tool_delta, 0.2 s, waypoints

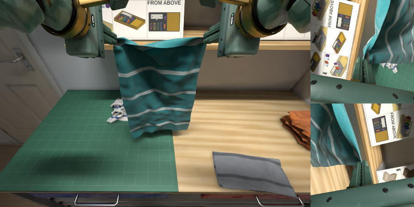R 132 102 345, -17 50 85, 1 -86 51, 2. L -109 104 347, 18 51 84, -2 86 -51, 2. Base. Head 0 43. Camera 1368, 0 68 73, 100 0 0

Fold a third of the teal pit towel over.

R501500500500500500501 L499500500500500500501 B499466500 E500500
